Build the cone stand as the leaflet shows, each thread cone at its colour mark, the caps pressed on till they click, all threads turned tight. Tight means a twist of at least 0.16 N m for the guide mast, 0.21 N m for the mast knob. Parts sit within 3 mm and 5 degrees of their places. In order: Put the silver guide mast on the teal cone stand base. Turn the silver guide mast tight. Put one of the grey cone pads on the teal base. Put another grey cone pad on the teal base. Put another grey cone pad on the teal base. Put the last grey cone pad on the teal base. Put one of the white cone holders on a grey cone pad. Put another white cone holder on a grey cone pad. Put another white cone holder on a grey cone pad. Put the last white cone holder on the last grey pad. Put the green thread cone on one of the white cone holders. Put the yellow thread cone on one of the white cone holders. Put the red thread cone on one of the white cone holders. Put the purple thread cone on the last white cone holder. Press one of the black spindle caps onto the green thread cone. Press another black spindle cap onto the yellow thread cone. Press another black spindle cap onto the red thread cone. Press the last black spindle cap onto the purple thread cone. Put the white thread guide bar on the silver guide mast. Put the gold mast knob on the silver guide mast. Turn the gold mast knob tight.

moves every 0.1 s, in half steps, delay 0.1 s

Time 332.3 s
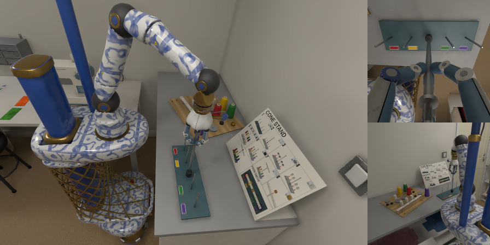C541 R522621367500600500446499416006t500489646i510505646m491506646e457533410

R501498501501608499500
R501498501500608500500
R501498501501608501500
R501498501501606501500e513506521
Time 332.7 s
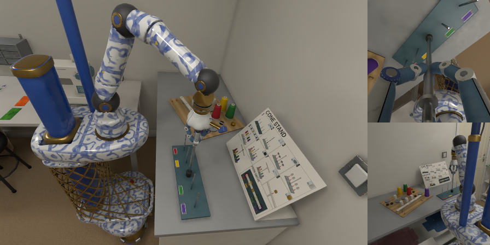C541 R522621368500600500402500480006t500489646i510506646m491506646e459534412

R501498501500608500500
R501498501499592501500
R500498500500550500500
hold
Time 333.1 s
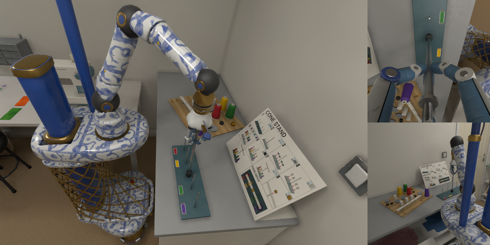C541 R522621368500600500408500540006t500489646i510506646m491506646e461535416

R500496500500502500500
hold
hold
R500498500500498500500t500508496i488495494m509492494
